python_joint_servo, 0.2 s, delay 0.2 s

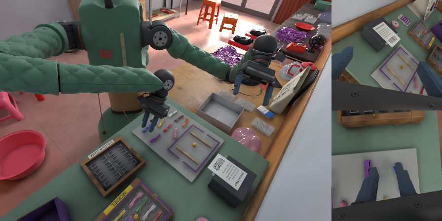R joints 107 6 -102 115 -93 98 149, 576 145 54, 34 -32 -88, -67 -74 1, 30. L joints 9 61 31 126 -95 80 16, 616 520 234, 75 -40 -53, -32 -92 24, 110. Torso joints 452. Camera 1037 120 655, -67 14 -73, 15 99 6
right.servo_j([1.872, 0.113, -1.782, 2.013, -1.625, 1.707, 2.600])
right.gripper.move(0.030)
left.servo_j([0.151, 1.059, 0.535, 2.205, -1.655, 1.392, 0.283])
left.gripper.move(0.110)
torso.move(0.452)

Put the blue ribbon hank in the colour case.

right.servo_j([1.874, 0.119, -1.774, 2.066, -1.634, 1.702, 2.611])
